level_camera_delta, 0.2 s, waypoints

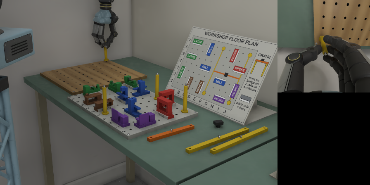R -176 437 1914, -4 100 -4, -81 -5 -59, 10, tips 0 -16 176, 30 7 178, 0 17 179, -30 9 177. Camera 539, 0 35 94, 100 0 0

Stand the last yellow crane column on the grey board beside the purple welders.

R501471499499501500490t500503499i500501500m500496499r500500500
